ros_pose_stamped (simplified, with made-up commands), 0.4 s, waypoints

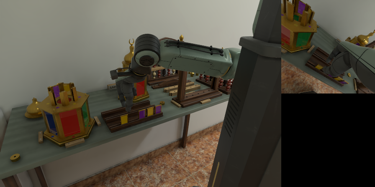R 104 416 97, 0 1 -100, 82 58 1, 8, tips 20 37 149, 21 75 150, 8 53 90, -13 48 80. Base. Camera -457 284 423, 89 12 -43, 13 -99 -1
pose: {position: {x: 0.1044, y: 0.4163, z: 0.0975}, orientation: {x: 0.459, y: 0.888, z: 0.003, w: 0.001}}
gripper: {position: 0.0076}
thumb: {thumb_x: 0.0196, thumb_y: 0.0373, thumb_z: 0.1488}
index: {index_x: 0.0209, index_y: 0.0754, index_z: 0.1499}
middle: {middle_x: 0.0081, middle_y: 0.0526, middle_z: 0.0897}
ring: {ring_x: -0.0133, ring_y: 0.0485, ring_z: 0.0796}
base: {forward: 0.0000, left: 0.0000, turn_left: 0.000}

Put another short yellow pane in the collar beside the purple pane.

pose: {position: {x: 0.0977, y: 0.4251, z: 0.0565}, orientation: {x: 0.454, y: 0.891, z: -0.001, w: -0.001}}
thumb: {thumb_x: 0.0199, thumb_y: 0.0367, thumb_z: 0.1488}
index: {index_x: 0.0208, index_y: 0.0753, index_z: 0.1498}
middle: {middle_x: 0.0081, middle_y: 0.0525, middle_z: 0.0892}
ring: {ring_x: -0.0133, ring_y: 0.0485, ring_z: 0.0790}
base: {forward: -0.0001, left: 0.0000, turn_left: 0.000}
